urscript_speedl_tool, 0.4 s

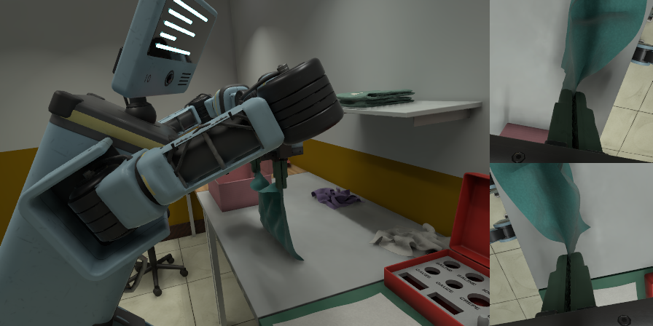R 69 247 755, -1 100 1, 96 0 28, 2. L 11 248 936, 0 100 0, -96 0 -29, 2. Base. Camera 466, -2 24 97, 100 10 0

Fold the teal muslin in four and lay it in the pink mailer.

speedl(in_tool([-0.003, -0.064, -0.111, 0.00, 0.00, 0.00]), a=5) # right
rq_move(247) # right
speedl(in_tool([-0.012, 0.060, -0.109, 0.00, 0.00, 0.00]), a=5) # left
rq_move(248) # left
set_base([0.000, 0.000, 0.000])
